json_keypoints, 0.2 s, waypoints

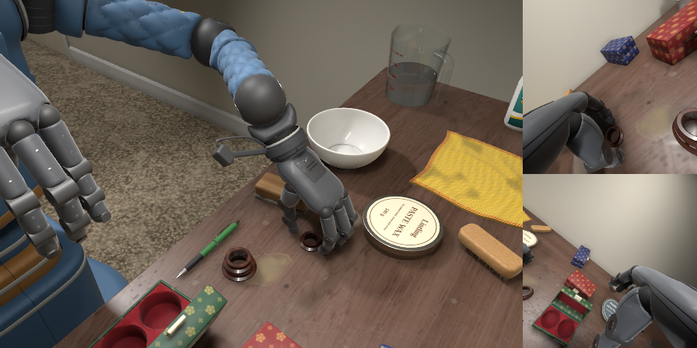R 596 -29 287, 0 0 -100, 100 0 0, 96, tips 17 -13 122, 29 106 124, 6 107 125, -18 107 121. L 686 274 19, 0 0 -100, -100 0 0, 43, tips 17 -17 124, 26 -76 124, 6 -77 124, -15 -77 121. Camera 921 -139 539, -48 60 -64, 79 61 -2
{"right": {"points": [596.8, -28.4, 406.7, 538.5, -28.6, 286.8, 654.5, -28.7, 286.5], "thumb": [16.8, -12.7, 121.9], "index": [29.1, 105.9, 123.5], "middle": [5.6, 107.0, 124.6], "ring": [-18.0, 106.8, 121.1]}, "left": {"points": [685.6, 273.6, 138.8, 654.4, 273.9, 18.7, 717.5, 273.9, 18.9], "thumb": [17.0, -16.9, 123.6], "index": [26.2, -76.3, 124.3], "middle": [5.6, -76.7, 124.5], "ring": [-15.2, -76.6, 121.2]}}

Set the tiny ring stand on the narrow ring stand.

{"right": {"points": [596.7, -28.6, 406.7, 538.5, -28.6, 286.8, 654.5, -28.7, 286.6]}, "left": {"points": [685.7, 273.7, 138.9, 665.6, 274.1, 18.9, 706.2, 274.1, 18.9], "thumb": [17.0, -29.8, 123.6], "index": [25.2, -65.5, 124.3], "middle": [5.6, -64.9, 124.5], "ring": [-14.2, -64.2, 121.3]}}
